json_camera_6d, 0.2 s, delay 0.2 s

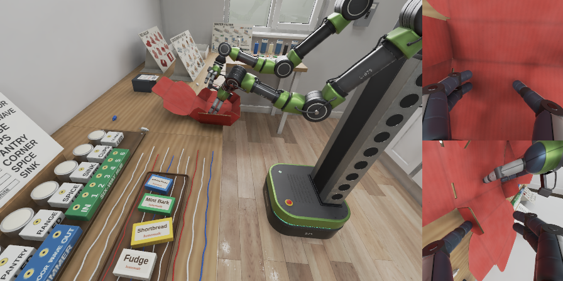R -21 -299 1051, -39 85 -35, 12 -33 -94, 70, tips 0 -44 145, 12 43 146, -12 43 146. L 4 -154 980, -50 69 52, 12 -54 83, 70, tips 0 44 145, 12 -43 147, -12 -43 147. Base. Camera 506, 4 -79 -62
{"right": {"position": [-0.021, -0.299, 1.051], "rotation": [0.912, 0.409, -0.023, 0.124, -0.330, -0.936], "gripper": 0.070, "thumb": [0.000, -0.044, 0.145], "index": [0.012, 0.043, 0.146], "middle": [-0.012, 0.043, 0.146]}, "left": {"position": [0.004, -0.154, 0.980], "rotation": [-0.857, -0.481, -0.188, 0.119, -0.538, 0.835], "gripper": 0.070, "thumb": [0.000, 0.044, 0.145], "index": [0.012, -0.043, 0.147], "middle": [-0.012, -0.043, 0.147]}, "base": [0.000, 0.000, 0.000]}

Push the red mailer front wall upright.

{"right": {"position": [-0.045, -0.246, 1.016], "rotation": [0.915, 0.403, -0.024, 0.111, -0.308, -0.945], "gripper": 0.070, "thumb": [0.000, -0.044, 0.145], "index": [0.012, 0.043, 0.146], "middle": [-0.012, 0.043, 0.146]}, "left": {"position": [0.004, -0.142, 0.988], "rotation": [-0.862, -0.477, -0.169, 0.111, -0.504, 0.856], "gripper": 0.081, "thumb": [0.000, 0.054, 0.146], "index": [0.012, -0.043, 0.147], "middle": [-0.012, -0.043, 0.147]}, "base": [0.000, 0.000, 0.000]}
